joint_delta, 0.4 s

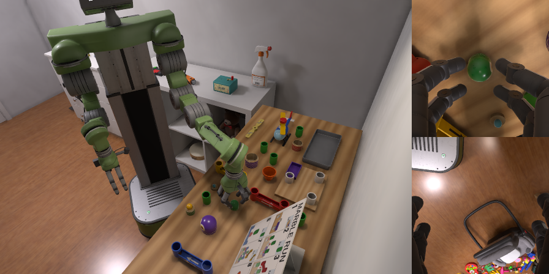R joints -5 -57 90 86 106 165 103, 351 -168 64, 1 2 -100, 99 14 1, 126, tips 18 -74 147, 18 74 147, -18 74 147, -18 -74 147. L joints 5 29 49 25 47 -130 132, 638 249 50, 0 0 -100, 0 -100 0, 33, tips 18 24 147, 18 -25 146, -18 -25 146, -18 25 146. Torso joints 585. Base. Camera 1170 9 858, -74 21 -64, 34 94 -8

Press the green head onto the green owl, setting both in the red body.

L500494466514471545471500t500500500i500500500m500500500r500499500 B500500500
